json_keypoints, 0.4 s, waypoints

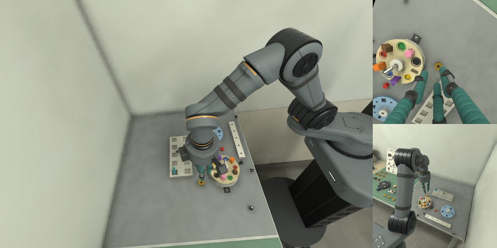R 572 37 98, 0 -1 -100, 27 96 -1, 30. Base. Camera 597 338 711, 3 -67 -74, -100 5 -9
{"arm": {"points": [572.8, 37.6, 217.7, 565.7, 12.8, 97.8, 579.1, 60.9, 97.5]}, "base": [0.0, 0.0, 0.000]}

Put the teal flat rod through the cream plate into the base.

{"arm": {"points": [647.0, 4.5, 212.3, 631.7, -15.2, 92.3, 664.0, 22.9, 92.3]}, "base": [0.0, 0.1, 0.000]}
